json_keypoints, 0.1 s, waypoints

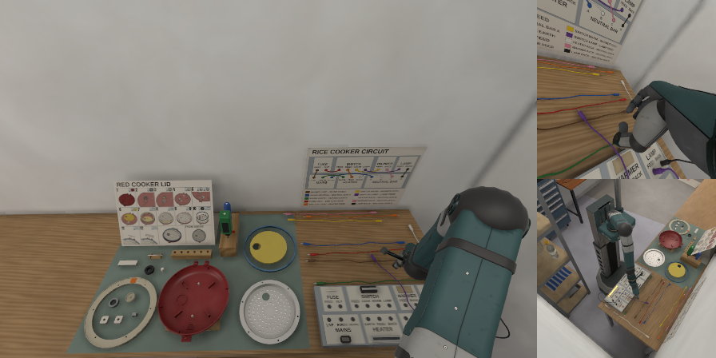R 564 -251 137, 20 8 -98, 75 -66 10, 12, tips 17 28 106, 17 66 108, 6 43 74. Base. Camera 23 182 977, 74 8 -66, 10 -99 0
{"arm": {"points": [540.1, -259.8, 254.4, 552.1, -240.0, 135.6, 576.0, -261.2, 138.8], "thumb": [17.0, 27.8, 106.1], "index": [17.3, 66.4, 107.8], "middle": [6.5, 43.3, 74.0]}, "base": [0.0, 0.0, 0.000]}

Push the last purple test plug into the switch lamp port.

{"arm": {"points": [547.7, -258.3, 209.2, 565.7, -226.9, 93.6, 587.9, -251.0, 95.2], "thumb": [17.0, 27.7, 106.1], "index": [17.4, 67.0, 107.2], "middle": [5.7, 43.5, 73.8]}, "base": [0.4, 0.0, 0.000]}
